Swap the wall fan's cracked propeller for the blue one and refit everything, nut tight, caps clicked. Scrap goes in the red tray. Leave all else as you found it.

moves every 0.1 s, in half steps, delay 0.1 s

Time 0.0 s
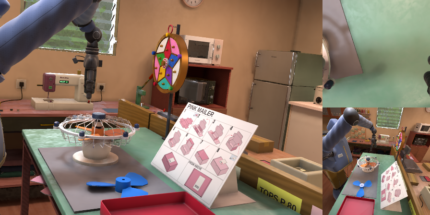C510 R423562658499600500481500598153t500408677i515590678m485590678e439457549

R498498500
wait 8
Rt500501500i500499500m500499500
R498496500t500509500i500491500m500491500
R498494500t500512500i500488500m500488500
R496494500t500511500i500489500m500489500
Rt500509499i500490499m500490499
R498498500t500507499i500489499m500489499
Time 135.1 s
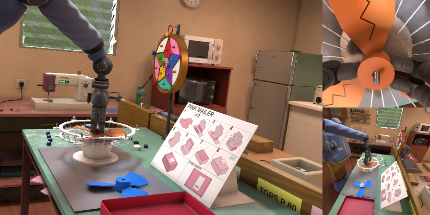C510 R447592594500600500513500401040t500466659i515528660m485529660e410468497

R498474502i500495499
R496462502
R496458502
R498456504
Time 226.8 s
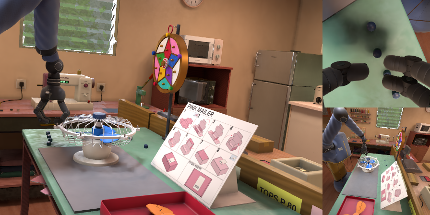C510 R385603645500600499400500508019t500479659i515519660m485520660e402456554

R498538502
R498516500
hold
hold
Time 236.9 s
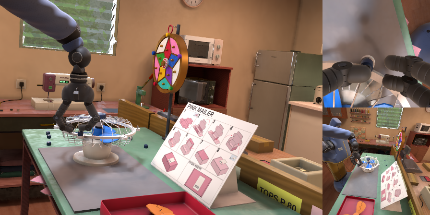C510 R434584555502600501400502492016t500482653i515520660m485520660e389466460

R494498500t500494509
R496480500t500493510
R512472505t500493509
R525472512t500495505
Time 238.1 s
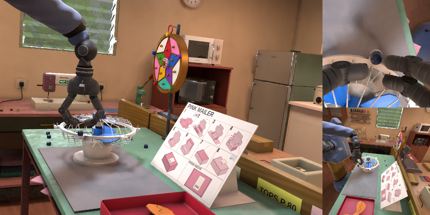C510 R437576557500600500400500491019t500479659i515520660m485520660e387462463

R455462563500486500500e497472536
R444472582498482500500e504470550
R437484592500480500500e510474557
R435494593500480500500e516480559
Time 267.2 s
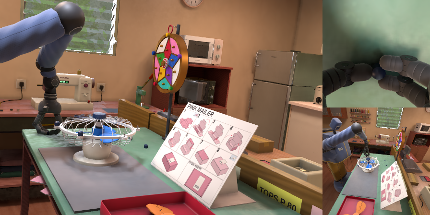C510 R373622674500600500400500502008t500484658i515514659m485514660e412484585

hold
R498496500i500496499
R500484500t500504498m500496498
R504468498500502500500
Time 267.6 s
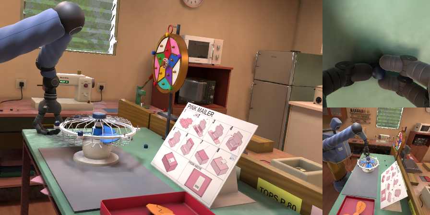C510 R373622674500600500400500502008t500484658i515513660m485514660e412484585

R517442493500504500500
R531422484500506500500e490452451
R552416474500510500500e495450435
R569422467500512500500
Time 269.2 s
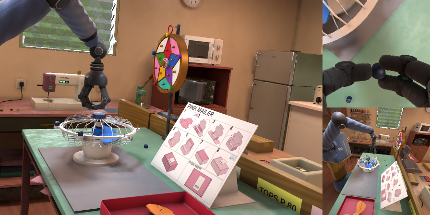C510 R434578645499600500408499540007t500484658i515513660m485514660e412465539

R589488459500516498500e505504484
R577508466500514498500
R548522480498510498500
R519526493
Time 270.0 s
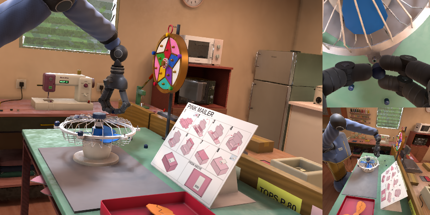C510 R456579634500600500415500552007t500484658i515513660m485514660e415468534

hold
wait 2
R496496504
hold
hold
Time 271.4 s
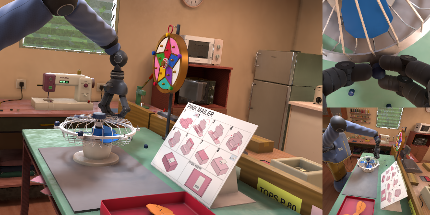C510 R457585633500600500415500552007t500484658i515513660m485514660e417471533

hold
hold
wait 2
R498498502t500503499
Rt500501500i500499500m500499500
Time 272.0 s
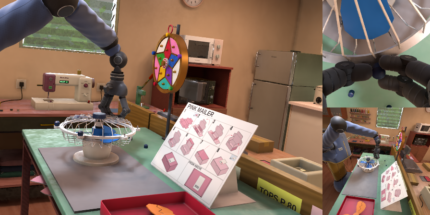C510 R457586633500600500415500552007t500484658i515513660m485514660e418472533

Rt500499500i500501500m500501500
Rt500498500i500502500m500502500
Rt500497500i500504500m500504500
Rt500496500i500504500m500504500
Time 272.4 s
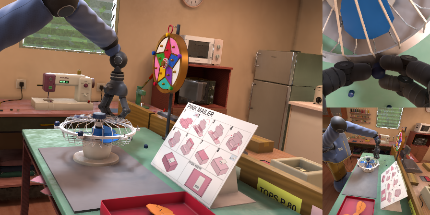C510 R457586633500600500415500552010t500482659i515514660m485515660e418472533

Ri500504500m500504500
Ri500504500
Ri500502500
hold
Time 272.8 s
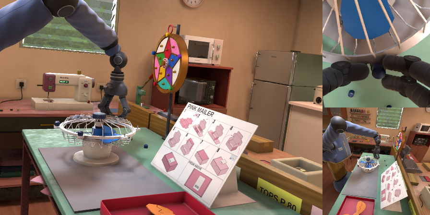C510 R457586633500600500415500552018t500479659i515519660m485519660e418472533

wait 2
R498494502
R498488502
R496482502
R494476504e492488501
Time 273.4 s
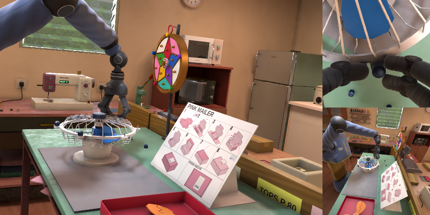C510 R457585633500600500415500552019t500478659i515520660m485519660e417471533

R492470505e490486503
R479476514500500500500e493492508
R468490520e497498510
R475502516
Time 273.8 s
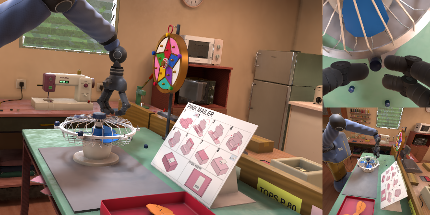C510 R455580634500600500415500552019t500478659i515520660m485519660e415468533

R487508507
R498514502
R500518498
R498522498
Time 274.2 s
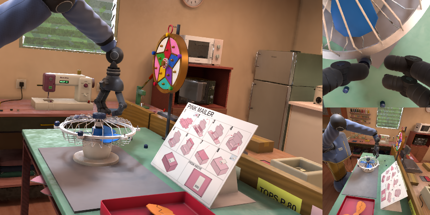C510 R453583636500600500415500552018t500479657i515520660m485520660e416469534

R496526500t500499502
R496524500
Rt500498506
Rt500497507
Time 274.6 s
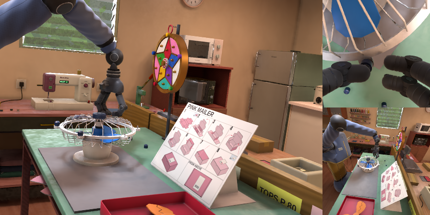C510 R453584635501600500415501552016t500481654i515520660m485520660e416470534

R494516502
R494500504t500496509
R496482504t500495509
R512474499t500495508
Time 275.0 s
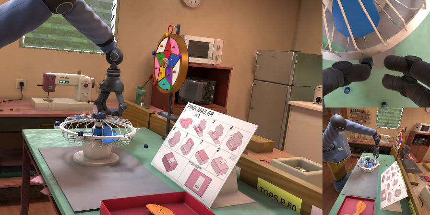C510 R453583635501600499415501552017t500480658i515520660m485520660e416470535

R527474494t500496504
R521482494t500500498
Rt500502496
Rt500503496
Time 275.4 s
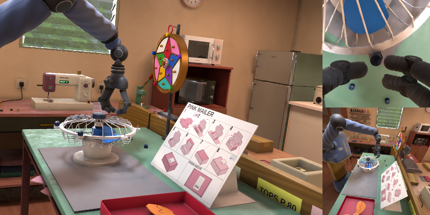C510 R457579634500600500415500552021t500477662i515520660m485520660e415469534

Rt500502497
R498496504
R499488508500502500500t500500499e495496510
R503482518500506500500
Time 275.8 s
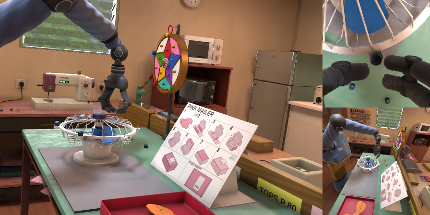C510 R457578635500600500415500553018t500479659i515520660m485520660e414468535

R511488547500512500500
R518506576500520500500
R525524594500526500500
R527534600500528498500
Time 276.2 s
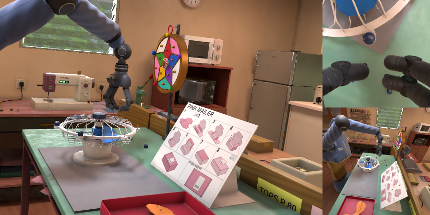C510 R461578646499600500421499562019t500479659i515520660m485520660e415470544

R527540598500526498500e510548605
R525542596500526498500
R525544594500526498500
R525554592500526498500
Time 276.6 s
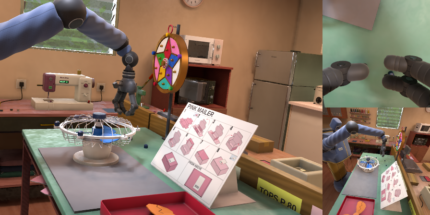C510 R467587666499600500435500576019t500479659i515520660m485520660e417479566

R526564586502524498500
R522572578502522498500
R516576559500518498500
R509578541500512496500e504564550
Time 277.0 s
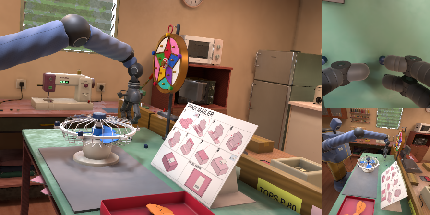C510 R473603685499600499450500586019t500479659i515520660m485520660e417498591

R504560520502506496500
R501538508
R500516500
hold
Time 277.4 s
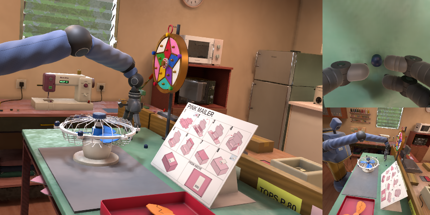C510 R474613688500600500452500588019t500479659i515520660m485520660e418504593

hold
hold
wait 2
R498498498
R498498496
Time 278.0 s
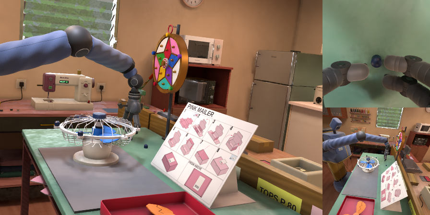C510 R474613688500600500452500588019t500479659i515520660m485520660e419504593

hold
hold
hold
R498508500
R498520500
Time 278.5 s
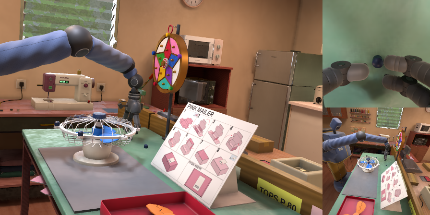C510 R474613688500600500452500588019t500479659i515520660m485520660e419504592

R498532500
R498534500
R498528500
R498518500
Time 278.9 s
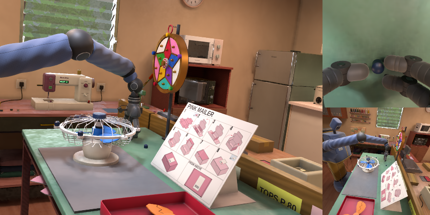C510 R474620688500600500452500588019t500479659i515520660m485520660e421509592

hold
hold
hold
Rt500505500i500495500m500495500
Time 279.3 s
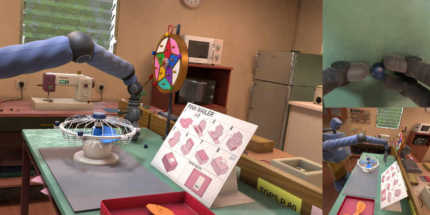C510 R474622688500600500452500588019t500479659i515520660m485519660e421509592

hold
Ri500495500m500495500
Rt500504500i500495500m500495500
R498498500t500498500i500495500m500500499
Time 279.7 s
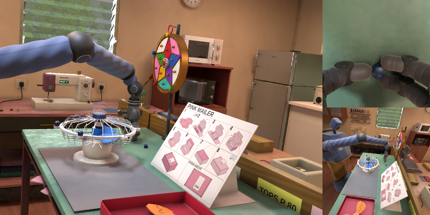C510 R474622688500600500452500588010t500483659i515515660m485515661e421509592

Rt500499500i500499500m500499500
Rt500501498i500499498m500498498
Rt500504497i500499498m500496498
Rt500504498
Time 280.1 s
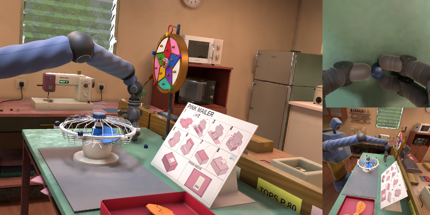C510 R474622688500600500452500588010t500482658i515513660m485515660e421510592

Rm500497499
hold
Ri500498499
hold
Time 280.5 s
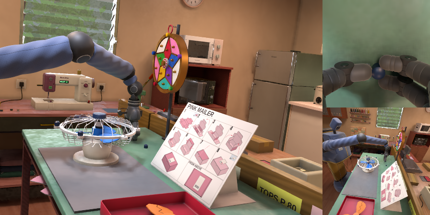C510 R474622688500600500452500588008t500483658i515513660m485514660e421510592

R498490500t500503499
R498478498m500497499
R498454494500502500500i500497499
R499428488
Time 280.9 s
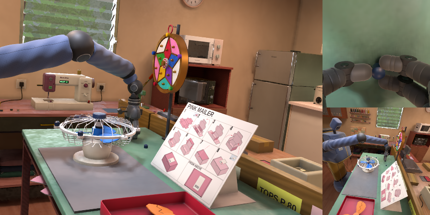C510 R474619687500600500452500588008t500483658i515513660m485514660e421508592

R502408476500504500500t500504499m500496499e485450489
R505402458498508500500e486444475
R508408440498512500500e493444457
R510420427500514502500t500504498i500497499m500496498e494436445
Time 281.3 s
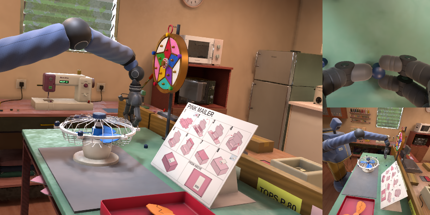C510 R475598679501600500457500590008t500484658i515513660m485514660e418494584

R512432415500516502500e497440432
R513444407500516500500e506456422
R513454401500518500500e514472415
R516460397498520502500e504466418
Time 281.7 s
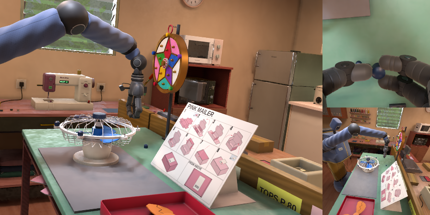C510 R478587662501600501467500594007t500484658i515513660m485514660e418484571

R516462397498520502500e494456425
R514464399498518502500e494464423
R514464399500518500500e500478418
R514464399500520500500e500484420
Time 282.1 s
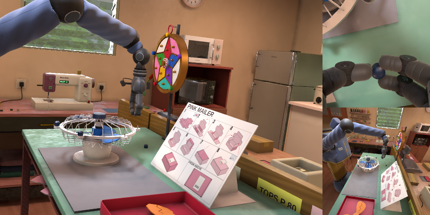C510 R482579637500600501482499598007t500484658i515513660m485514660e418474546

R514466399498520500500e498486424
R514470399498520500500e498490426
R515486403498518502500e499498428
R513508409498516502500e507510432
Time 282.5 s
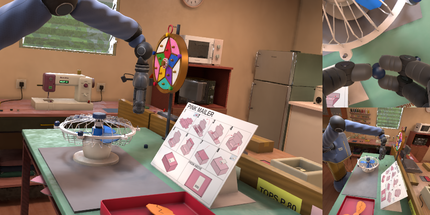C510 R485573618501600501495499600007t500484658i515513660m485514660e417471532

R509522434498512500500e510516451
R502530468
R498522494498502500500
hold
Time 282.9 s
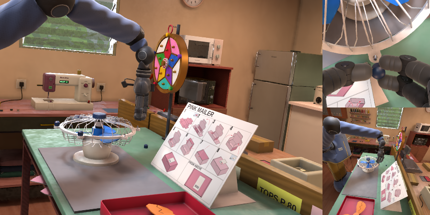C510 R487579606500600500502500600007t500484658i515513660m485514660e418474520

R496498502500500500500
hold
R498498500
R496504500
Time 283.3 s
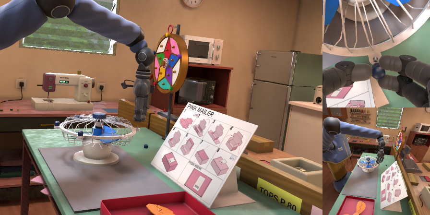C510 R487579606500600500502500600007t500484658i515513660m485514660e418474520

R492512495
R490518493
R494520496
R496520500
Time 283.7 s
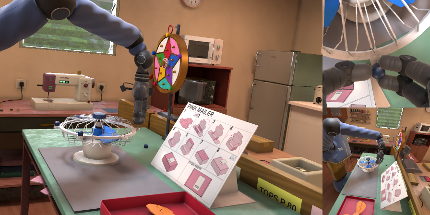C510 R486583605500600500502500600007t500484658i515513660m485514660e420476518

R498518502
R498512502
hold
hold
